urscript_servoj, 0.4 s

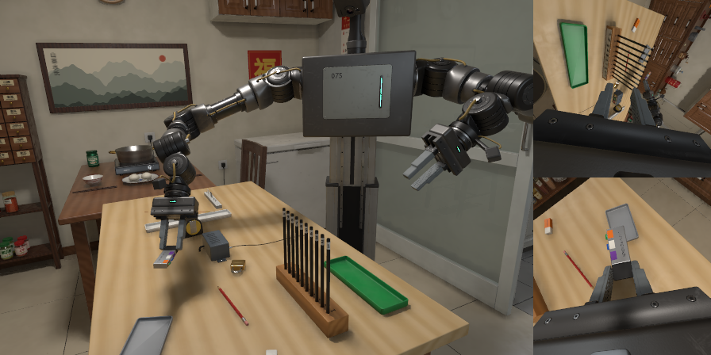R joints 44 63 -54 93 -41 -24 -93, 615 -455 934, 63 10 -77, 16 -99 0, 31. L joints 66 45 -59 116 -60 -6 0, 536 114 1093, 28 -71 -65, 36 -55 76, 30. Torso joints 824. Base. Camera 1316 -46 1309, -94 -21 -26, -21 98 -4
servoj([0.7673, 1.0931, -0.9442, 1.6234, -0.7224, -0.4118, -1.6246]) # right
rq_move(184) # right
servoj([1.1438, 0.7795, -1.0214, 2.0244, -1.0399, -0.1059, 0.0070]) # left
rq_move(185) # left
set_torso([0.824])
set_base([0.000, 0.000, 0.0000])

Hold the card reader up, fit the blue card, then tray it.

servoj([0.7588, 1.1059, -0.9420, 1.6356, -0.7132, -0.4086, -1.6232]) # right
rq_move(255) # right
servoj([1.1456, 0.7782, -1.0212, 2.0386, -1.0421, -0.1153, 0.0190]) # left
set_base([0.037, 0.002, 0.0951])
